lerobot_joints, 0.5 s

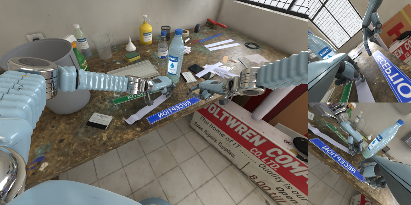R joints 107 43 -136 92 67 2 52, 568 -63 963, -11 -12 -99, 68 72 -16, 0, tips 35 119 86, 32 166 127, 6 62 69, -9 58 63, -21 58 57. L joints 60 57 -83 90 15 -11 68, 607 100 928, 14 -11 -98, -79 58 -18, 0, tips 18 -79 126, 18 -98 127, 6 -71 76, -9 -63 70, -20 -60 62. Torso joints 480. Head 17 49. Camera 101 23 1435, 63 20 -75, 30 -96 0
{"right_j1.pos": 106.7, "right_j2.pos": 43.3, "right_j3.pos": -136.3, "right_j4.pos": 91.8, "right_j5.pos": 67.2, "right_j6.pos": 2.0, "right_j7.pos": 51.7, "right_grip.pos": 0, "right_thumb_x.pos": 34.5, "right_thumb_y.pos": 119.3, "right_thumb_z.pos": 85.7, "right_index_x.pos": 31.7, "right_index_y.pos": 166.3, "right_index_z.pos": 126.9, "right_middle_x.pos": 6.1, "right_middle_y.pos": 62.5, "right_middle_z.pos": 68.9, "right_ring_x.pos": -9.2, "right_ring_y.pos": 58.2, "right_ring_z.pos": 62.6, "right_little_x.pos": -21.0, "right_little_y.pos": 57.8, "right_little_z.pos": 56.6, "left_j1.pos": 60.4, "left_j2.pos": 57.3, "left_j3.pos": -83.1, "left_j4.pos": 90.2, "left_j5.pos": 15.2, "left_j6.pos": -11.4, "left_j7.pos": 67.8, "left_grip.pos": 0, "left_thumb_x.pos": 18.4, "left_thumb_y.pos": -79.4, "left_thumb_z.pos": 126.3, "left_index_x.pos": 17.8, "left_index_y.pos": -97.9, "left_index_z.pos": 127.3, "left_middle_x.pos": 6.4, "left_middle_y.pos": -71.0, "left_middle_z.pos": 75.6, "left_ring_x.pos": -9.1, "left_ring_y.pos": -63.2, "left_ring_z.pos": 70.3, "left_little_x.pos": -20.4, "left_little_y.pos": -60.3, "left_little_z.pos": 61.8, "t1.pos": 479.5, "pan.pos": 17.2, "tilt.pos": 48.6}

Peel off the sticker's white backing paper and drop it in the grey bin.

{"right_j1.pos": 106.7, "right_j2.pos": 43.2, "right_j3.pos": -136.3, "right_j4.pos": 91.8, "right_j5.pos": 67.2, "right_j6.pos": 2.0, "right_j7.pos": 51.7, "right_grip.pos": 0, "right_thumb_x.pos": 34.7, "right_thumb_y.pos": 119.1, "right_thumb_z.pos": 85.7, "right_index_x.pos": 31.5, "right_index_y.pos": 166.8, "right_index_z.pos": 127.4, "right_middle_x.pos": 5.9, "right_middle_y.pos": 61.8, "right_middle_z.pos": 69.3, "right_ring_x.pos": -9.5, "right_ring_y.pos": 58.1, "right_ring_z.pos": 62.5, "right_little_x.pos": -20.8, "right_little_y.pos": 58.0, "right_little_z.pos": 57.1, "left_j1.pos": 69.7, "left_j2.pos": 56.6, "left_j3.pos": -93.9, "left_j4.pos": 89.3, "left_j5.pos": 23.2, "left_j6.pos": -11.6, "left_j7.pos": 68.0, "left_grip.pos": 0, "left_thumb_x.pos": 15.9, "left_thumb_y.pos": -81.5, "left_thumb_z.pos": 125.4, "left_index_x.pos": 17.6, "left_index_y.pos": -97.2, "left_index_z.pos": 127.4, "left_middle_x.pos": 7.1, "left_middle_y.pos": -68.4, "left_middle_z.pos": 79.5, "left_ring_x.pos": -9.2, "left_ring_y.pos": -63.2, "left_ring_z.pos": 70.3, "left_little_x.pos": -19.6, "left_little_y.pos": -60.4, "left_little_z.pos": 62.0, "t1.pos": 479.5, "pan.pos": 17.2, "tilt.pos": 48.7}
